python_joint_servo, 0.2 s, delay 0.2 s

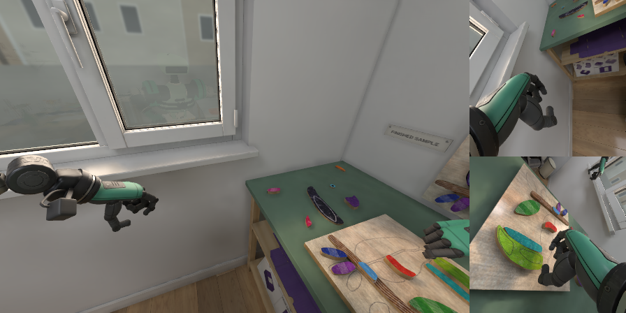R joints 23 76 -11 68 115 -92 -118, 426 -528 846, 23 2 -97, -8 100 1, 21, tips 16 21 106, 17 71 107, 6 43 73, -10 40 65, -21 39 59. L joints 75 90 -64 126 95 -55 -5, 437 270 945, -1 0 -100, -77 64 1, 17, tips 17 -25 106, 17 -69 108, 6 -43 74, -10 -40 66, -21 -39 60. Torso joints 213. Base. Camera 167 4 1289, 88 4 -48, 4 -100 -1
right.servo_j([0.398, 1.321, -0.190, 1.183, 2.010, -1.604, -2.058])
right.gripper.move(0.021)
right.move_thumb(0.016, 0.021, 0.106)
right.move_index(0.017, 0.071, 0.107)
right.move_middle(0.006, 0.043, 0.073)
right.move_ring(-0.010, 0.040, 0.065)
right.move_little(-0.021, 0.039, 0.059)
left.servo_j([1.317, 1.579, -1.116, 2.195, 1.657, -0.966, -0.096])
left.gripper.move(0.017)
left.move_thumb(0.017, -0.025, 0.106)
left.move_index(0.017, -0.069, 0.108)
left.move_middle(0.006, -0.043, 0.074)
left.move_ring(-0.010, -0.040, 0.066)
left.move_little(-0.021, -0.039, 0.060)
torso.move(0.213)
base.move(0.000, 0.000, 0.000)

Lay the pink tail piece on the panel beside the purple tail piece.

right.servo_j([0.513, 1.250, -0.311, 1.436, 1.866, -1.269, -1.406])
right.gripper.move(0.018)
right.move_thumb(0.017, 0.023, 0.106)
right.move_middle(0.006, 0.043, 0.074)
right.move_ring(-0.010, 0.040, 0.066)
right.move_little(-0.021, 0.039, 0.060)
left.servo_j([1.318, 1.579, -1.115, 2.194, 1.659, -0.966, -0.096])
left.move_index(0.017, -0.070, 0.108)
left.move_little(-0.021, -0.039, 0.059)
